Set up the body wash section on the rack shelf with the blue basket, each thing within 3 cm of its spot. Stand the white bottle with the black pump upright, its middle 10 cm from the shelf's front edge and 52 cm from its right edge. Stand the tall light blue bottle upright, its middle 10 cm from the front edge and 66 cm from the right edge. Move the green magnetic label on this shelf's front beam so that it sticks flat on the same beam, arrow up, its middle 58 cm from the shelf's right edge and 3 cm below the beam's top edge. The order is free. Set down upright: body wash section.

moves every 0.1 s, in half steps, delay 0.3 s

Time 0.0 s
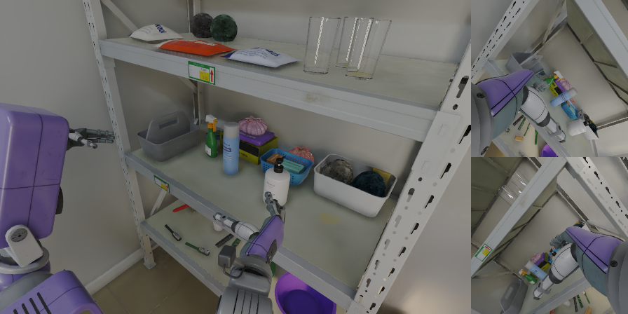C531 R508588352457513589589492544096t515488623i521606624m504606625r487607622e486649263 L387604451599516495497486401096t515512623i521394624m504394625r487393622e316665430

hold
R500504500 L500504500
R500514500e501514504 L502514500e489508496
R502526502e505528507 L502526502e478518496
R502536502e505540507 L500536502e478528496
R502544500e504548509 L500544500e485538495
R500554500e502560511 L500554500e489548492
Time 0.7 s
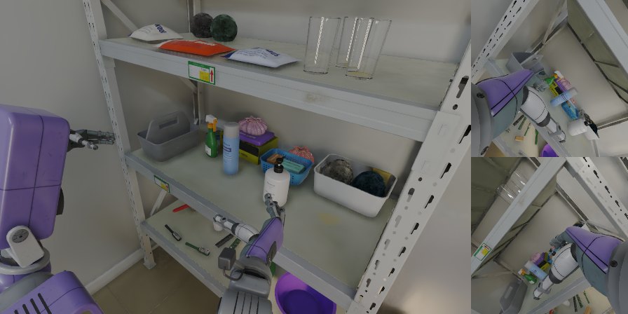C531 R508591352457513589590492544096t515488623i521606624m504606625r487607622e486650263 L388606451599516495497486401096t515512623i521394624m504394625r487393622e316666429

R500556500e502558511 L502556500e491550492
R500552500e502554509 L500552500e493546494
R500546500e504548509 L500546500500500502500e494542499
R500540500500500502500e505542507 L500540500e496534501
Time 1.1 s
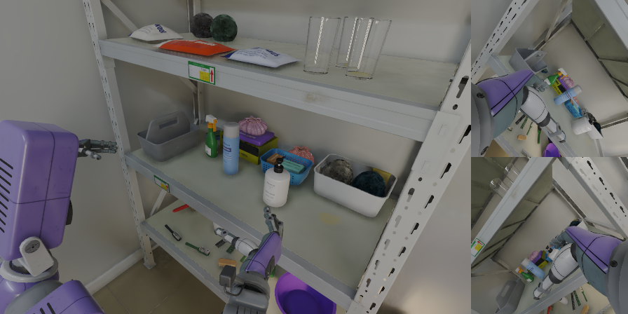C531 R509601352457513589590493544096t515488623i521606624m504606625r487607622e487661265 L388616451599516495497486401096t515512623i521394624m504394625r487393622e312674428

R502540502e505542507 L500540500e496538501
R500542502e505546507 L500542500e496542499
R500538500e505542507 L500538500e496538501
R500540500e505544507 L502540500e496538501
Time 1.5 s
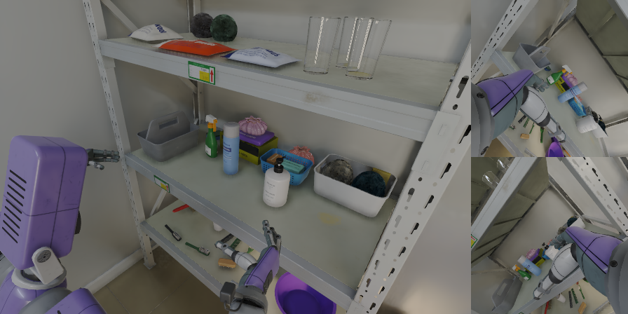C531 R509611352457513589590493544096t515488623i521606624m504606625r487607622e487672266 L388626451599516495497486401096t515512623i521394624m504394625r487393622e311684427

R500542500e505544507 L500540500e496540501
R500544500e505548507 L500544500e496542499
R500540500e506546509 L500542500e496542501
R500542500e506548509 L500542500e496542501
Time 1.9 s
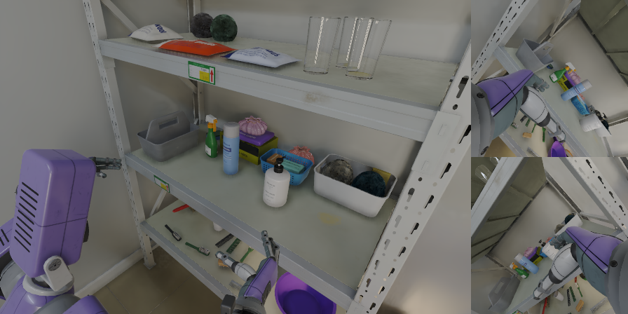C531 R509620352457513589590493544096t515488623i521606624m504606625r487607622e488681268 L388635451599516495497486401096t515512623i521394624m504394625r487393622e310692427

R498538498e507544508 L500538500e495538503
R498534498500500498500e507542508 L498534500e495534503
R498528498e509534508 L498528498500500498500e493528505
R498518498e509524504 L498518498e491516506
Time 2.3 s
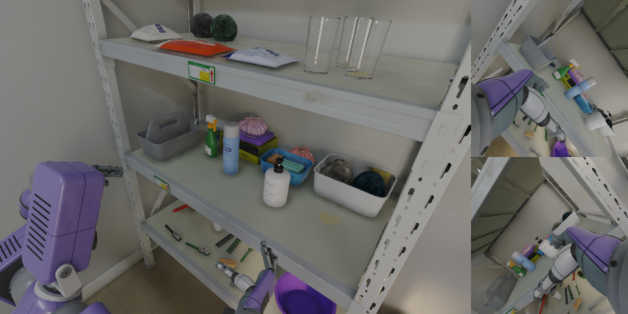C531 R509629352457513589590493544096t515488623i521606624m504606625r487607622e489692270 L388644451599516495497486401096t515512623i521394624m504394625r487393622e309701427

R498506498e505510503 Le491504504
hold
hold
L500502500
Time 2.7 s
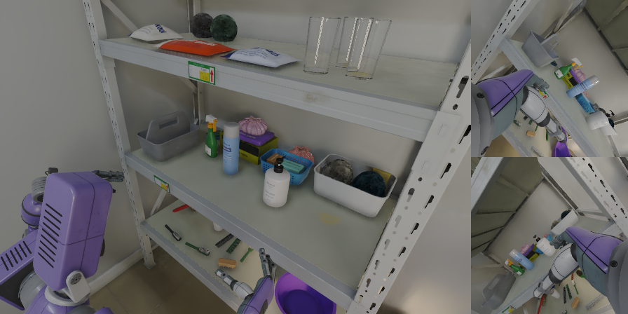C531 R508634352457513590590493544096t515488623i521606624m504606625r487607622e491699271 L387649451599516495497486401096t515512623i521394624m504394625r487393622e308707428

hold
hold
Lt500504499i500495498m500498499
Lt498512494i500487493m500491495r500495497
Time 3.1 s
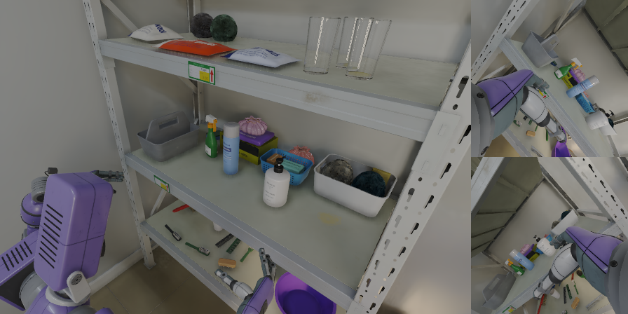C531 R508633352457513589590492544096t515488623i521606624m504606625r487607622e491699271 L387648451599515495497486401096t515512623i521394624m504394625r487393622e307706428

Lt501519489i500481488m500485491r500486492
Lt501519487i500482487m500484489r500483489
Lt502513489i500488489m500485488r500483487
Lt499506493i500493492m500491492
Lt500502497i500497496m500494495r500493494
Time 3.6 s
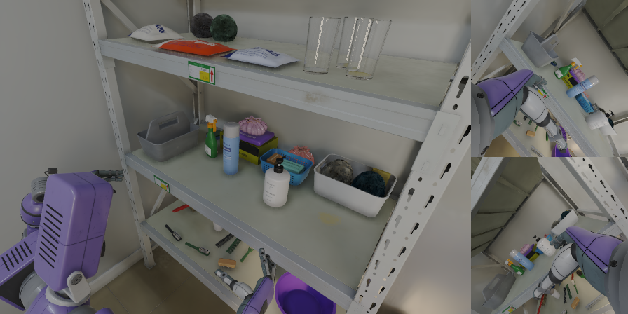C531 R508633352457513589590492544096t515488623i521606624m504606625r487607622e491699271 L387648451599515495497486401096t515527615i521380617m504382619r487384616e307706428

Lt497501499
Lt500501499r500499499
Rt500496499i500505498m500502499r500501500
Rt500488495i500514493m500509495r500506497
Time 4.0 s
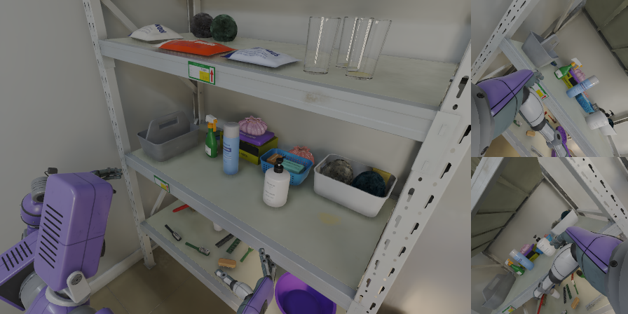C531 R508633352457513589590492544096t515488623i521606624m504606625r487607622e491699271 L387648451599515495497486401096t515536607i521370607m504370609r487370605e307706428

Rt499482489i500519487m500516490r500512493
Rt501481487i500518487m500516489r500519486
Rt500487488i500513489m500515488r500514489
Ri500506493
Rt499497497i500502497r500506495
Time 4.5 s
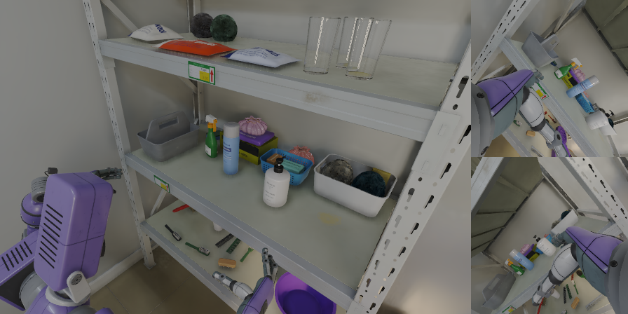C531 R508633352457513589590492544096t515473616i521621616m504618618r487616617e491699271 L387648451599515495497486401096t515537606i521370607m504370608r487369605e307706428

Rt500499498
L504500503500502500500t500497503i500503503m500504503r500503503
L513500515500510498500t500491508i500509508m500509508r500509508
L529498528499518494500t500488510i500512510m500512510r500512510
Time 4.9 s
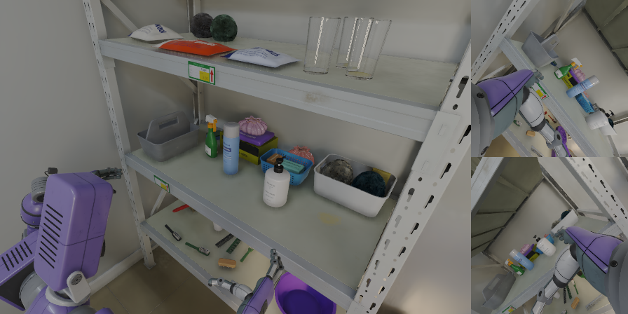C531 R508633352457513589590492544096t515464607i521629607m504630609r487629606e491699271 L387648451599515495497486401096t515537606i521370607m504370608r487369605e307706428

L555496550500532490500t500490508i500512509m500512509r500513509
Rt500500501 L576494565500538488500t500492504i500513508m500513508r500513508
L591492574502528488500t500495502i500512507m500512507r500512507e521460535
L597490573506514491500t500496502i500505503m500505503r500504503e536454544
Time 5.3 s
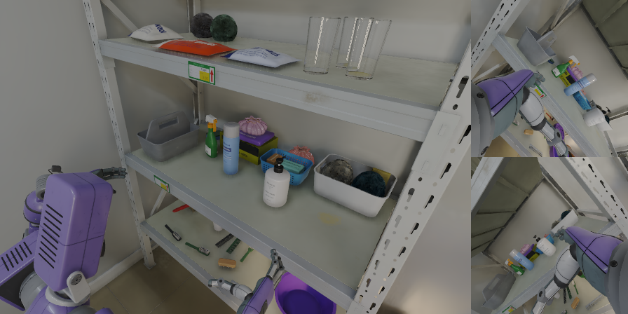C531 R508633352457513589590492544096t515464606i521629607m504630608r487630605e491699271 L392648455598513485487486402096t515527615i521380615m504380617r487379613e308706430

L605490567509494494500t500496503i500504503m500504503r500504502e551458547
L609492564511478498500t500494504m500502501e577476551
L614490559512468500500i500501501m500501500
L621488558512464500500t500492502i500507503m500504501
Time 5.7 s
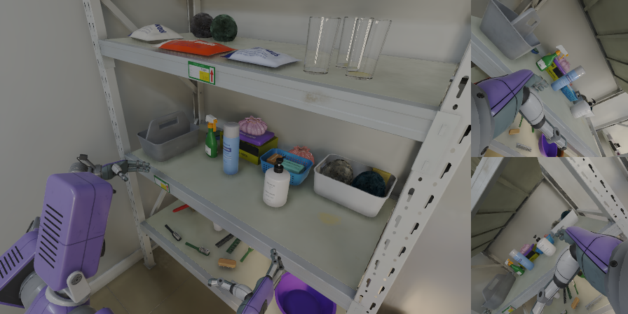C531 R508633352457513590590492544096t515464607i521629607m504630608r487630605e491699271 L411646470594507468469491405096t515520619i521391623m504391624r487391621e316697439

L621486558512462500500t500500499i500501501m500501500
L619486555512464500500t500496501i500502501m500501500
L619486555514464501500t500500501i500498499m500499500
L619486555514464501500m500499500
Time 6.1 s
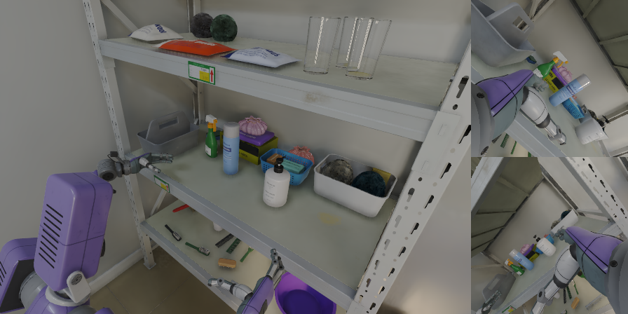C531 R508633352457513590590492544096t515464607i521629607m504630608r487630605e491699271 L433645482599509486487498401096t515514622i521394624m504394625r487393621e334696447

L614488552512464500500e631474488
L603490546510468500500e614468481
L575490534508476500500
L551494521506484501500
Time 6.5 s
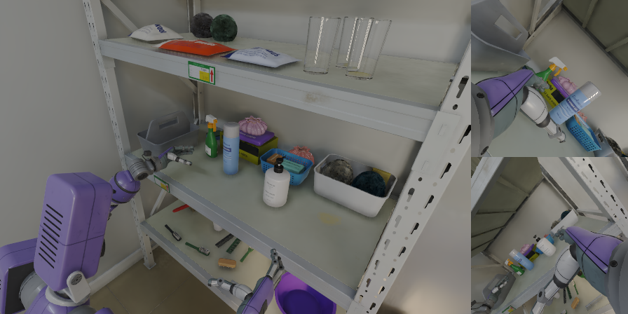C531 R508633352457513590590492544096t515464607i521629607m504630608r487630605e491699271 L458642495599511512511508401096t515512623i521395624m504394625r487393621e363693450

L522496511
L507498504500496498500
hold
L500500500
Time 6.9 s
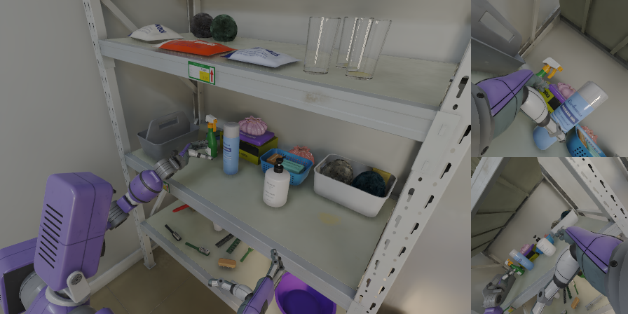C531 R508633352457513589590492544096t515464607i521629607m504630608r487630605e491699271 L475641504595511530528514405096t515512623i521394624m504394625r487393621e383687446

Lt500498500m500502500r500503500
L507500504t500496501i500505501m500505500r500505500
L517502506i500507501r500505500
L532502511500500498500t500495501i500506501m500505500r500505500
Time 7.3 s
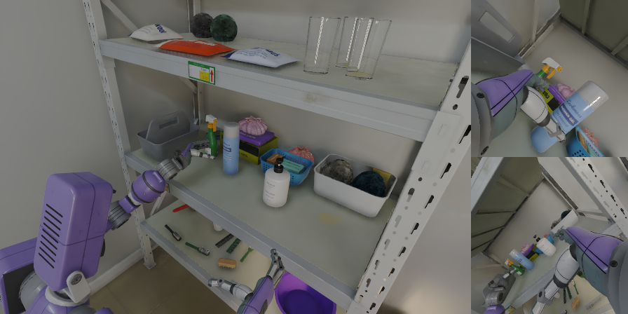C531 R508633352457513589590492544096t515464607i521629607m504630608r487630605e491699271 L476640504595510531529514405096t515512623i521394624m504394625r487393621e383688446

L545504518t500494501i500503501m500501500
L555506520500500498500t500484502i500507501m500503500
L559504522503500496500t500497500i500502500m500504500r500503500
L557504522t500494500i500504500m500503500
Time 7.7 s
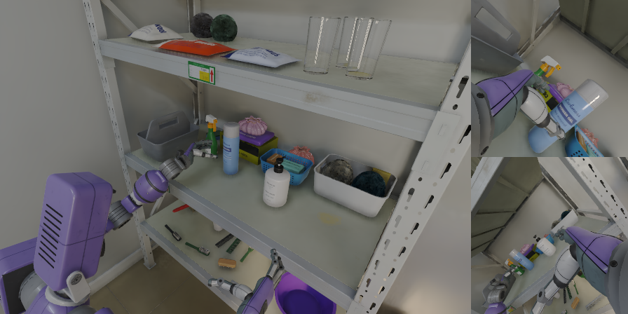C531 R508633352457513589590492544096t515464607i521629607m504630608r487630605e491699271 L479641506595510531529514405093t515508624i521401625m504399625r488399621e386686445

L551504519500498498500t500505499i500498500
L542504513500498498500i500499500m500501500
L535502509t500501499i500501499m500502500r500503500
L523502509t500497500i500503500m500505500r500505500
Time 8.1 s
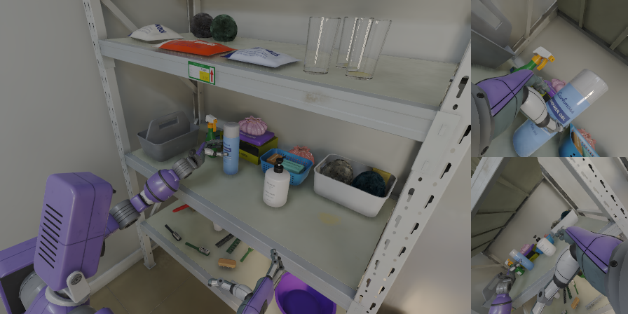C531 R508633352457513589590492544096t515464607i521629607m504630608r487630605e491699271 L492642511595508531529514405078t515498625i521406626m504403625r488403621e399678438

L513500505t500496500i500504500m500505500r500505500
Lt500495500i500505500m500505500r500505500
L502500500m500505500r500505500
Lt500496500i500504500m500505500r500505500
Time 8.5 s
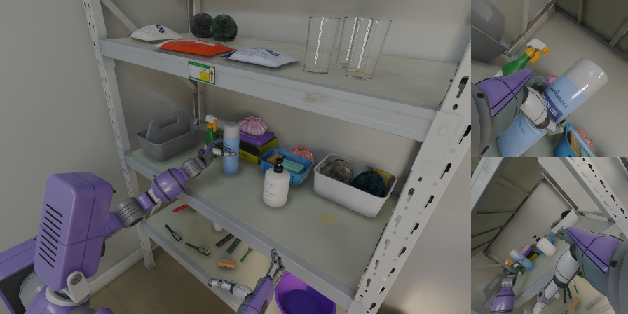C531 R508633352457513589590492544096t515464607i521629607m504630608r487630605e491699271 L499642513595507531530514406078t515499624i521407625m504405625r488406621e405671434

Lt500496500i500505500m500505500r500505500
Lt500501500i500505500m500505500r500505500
Lt500501500i500505500m500505500r500505500
Li500499500m500505500r500505500
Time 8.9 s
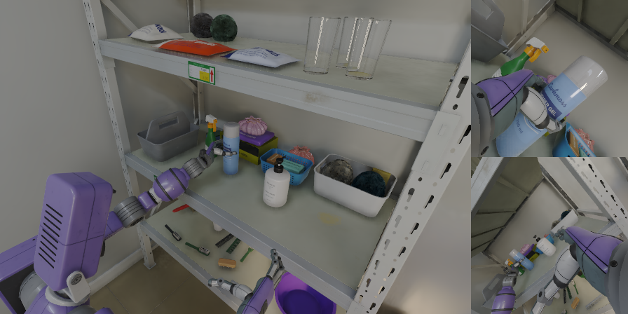C531 R508633352457513589590492544096t515464607i521629607m504630608r487630605e491699271 L500642513595507531530514406067t515495624i521412625m504413625r488413621e406670433

Li500499500m500505500r500505500
Lt500492500i500504500m500501500r500503500
Lt501474498i500515499m500506499r500501500
Lt502457492i499523497m500511498r500505499
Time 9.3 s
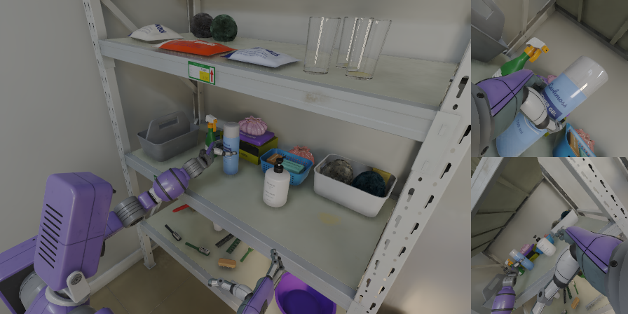C531 R508633352457513589590492544096t515464607i521629607m504630608r487630605e491699271 L499642513595507531530514406065t515496624i521415625m504417625r488419621e406670433

Lt503453489i499526496m500514497r500507499
Lt503453487i499528494m500516496
Lr500507499
hold
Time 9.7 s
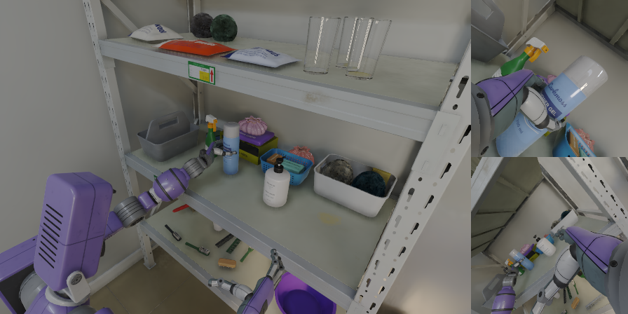C531 R508633352457513589590492544096t515464607i521629607m504630608r487630605e491699271 L500642513595507531530514406059t516491625i521417625m504418625r488421621e406670433

L497500504r501507499
hold
hold
hold
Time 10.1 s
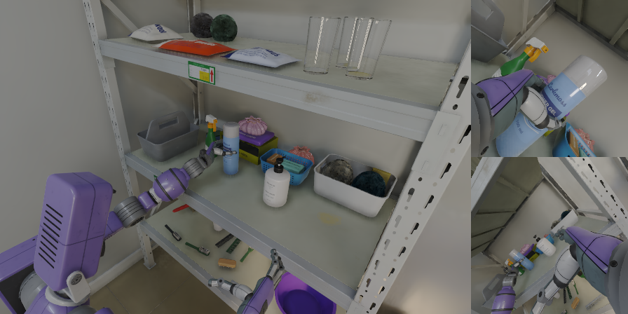C531 R508633352457513589590492544096t515464607i521629607m504630608r487630605e491699271 L500642513595507531530514406057t516491625i520418625m504419625r487422621e406670433

L497488495
L491476492
L490464488
L491460484
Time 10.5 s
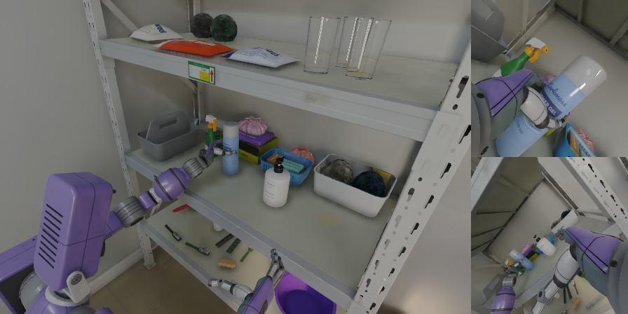C531 R508633352457513589590492544096t515464607i521629607m504630608r487630605e491699271 L499642513595507531530514406057t516491625i520418625m504419625r488422621e406670433

L495470487
L497486495
hold
hold
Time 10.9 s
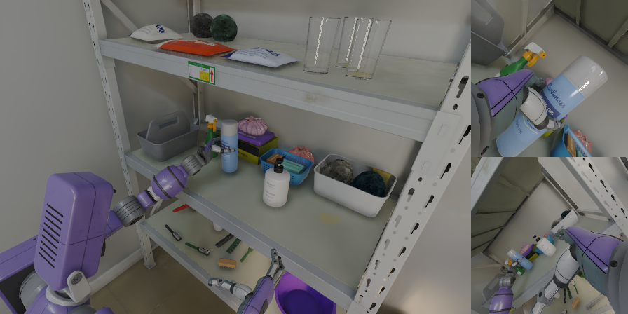C531 R508633352457513589590492544096t515464607i521629607m504630608r487630605e491699271 L498637511595507531530514406057t514491624i520419625m503419625r487421621e404670434

hold
hold
L498494498
L499492496
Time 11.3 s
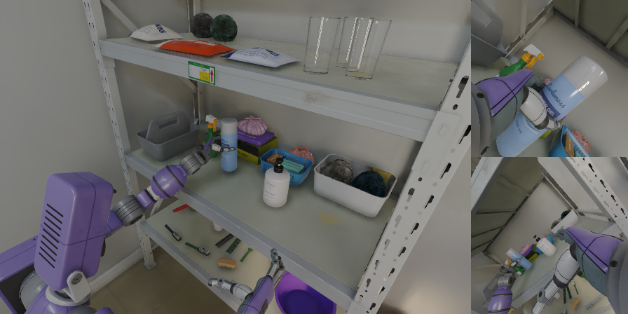C531 R509633352457513589590492544096t515464607i521629607m504630608r487630605e491699271 L497636511595507531530514406057t514491624i520419625m503419625r487421621e404670434

hold
hold
hold
L494496489e487508512
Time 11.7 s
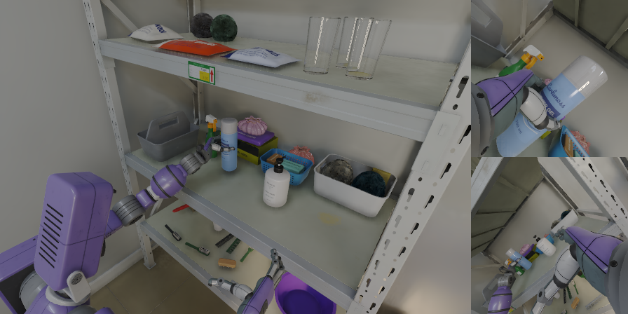C531 R509633352457513589590493544096t515464607i521629607m504630608r487630605e491699271 L497636511595507531530514406057t514491624i520419625m503419625r487421621e404670434

L486496477
L475498462
L466498448
L459498434
L452498427
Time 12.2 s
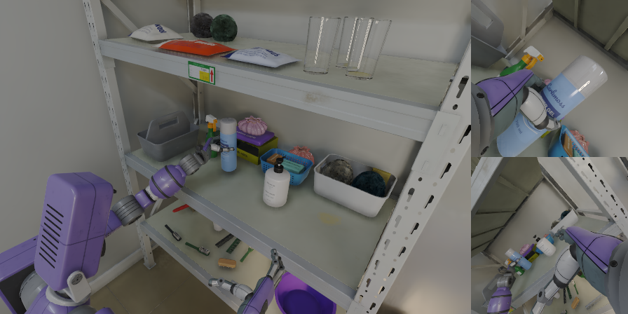C531 R509634352457513589590493544096t515464607i521629607m504630608r487630605e491699271 L496635509595507531530514406057t514491624i520419625m503419625r487421621e402672436

L451498422e462546517
L452498425e467534513
L457502432t506453487i501525495r500507499e474530509
L463506443e476528505
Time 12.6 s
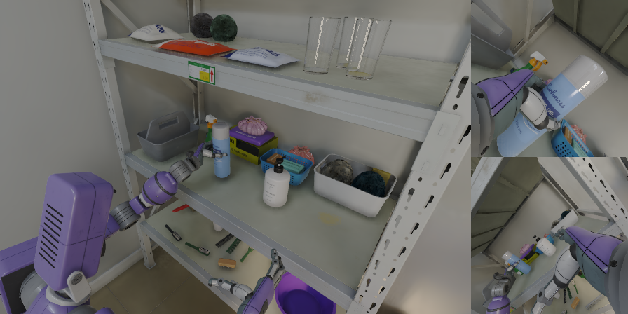C531 R509633352457513589590493544096t515464607i521629607m504630608r487630605e491699271 L488636495595507532530514406057t513491624i520419625m503419625r487421621e394684441

L474512460
L483516476
L492518488
L496518497t505464493i500519497m501511498r500505500
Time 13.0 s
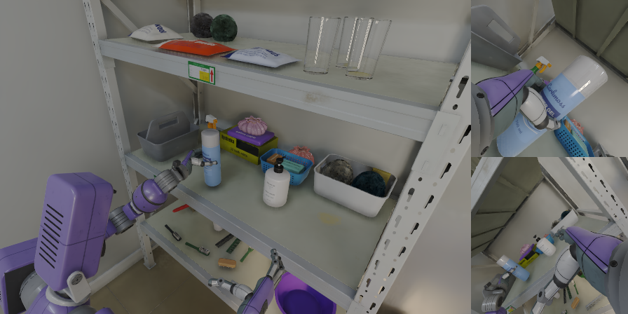C531 R509633352457513589590492544096t515464607i521629607m504630608r487630605e491699271 L479637481595507531530514406057t514491624i521419625m503419625r487421621e388691443

L500512500t502487500i500507500m500504500r500502500
L500506500t500501500i500499500m500499500r500499500
Lt500501500i500499500m500499500r500499500
Lt500500499i500499500m500498500r500498500
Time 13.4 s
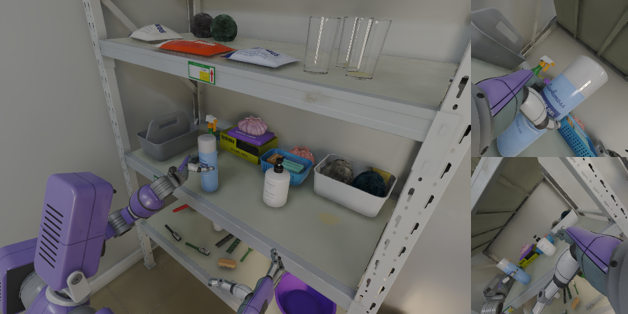C531 R509633352457513589590492544096t515464607i521629607m504630608r487630605e491699271 L477641478595507531530514406058t514492624i521419625m504419625r487421621e386696443

Lt500501500i500499500m500498500r500498500
Lt500504500i500496500m500495500r500493500
Lt500508500i500489500m500489500r500489500
Lt501510500i500485500m500486500r501485500
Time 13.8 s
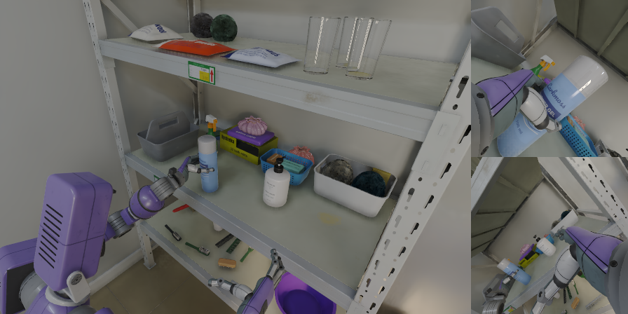C531 R508633352457513589590492544096t515464607i521629607m504630608r487630605e491699271 L477642478595507531530514406064t514495624i521415625m504416626r487419622e386696442

Lt501510500i500487500m500487500r501487500
Li500494500r500491500
Lt500502500r500495500
Li500502500
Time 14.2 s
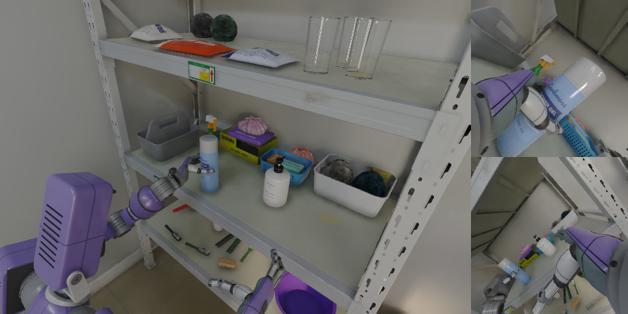C531 R508633352457513589590492544096t515464607i521629607m504630608r487630605e491699271 L477642478595507531530514406087t515504624i521401625m503404626r487405622e386696442

L500502502t500499500i500501500
hold
hold
hold
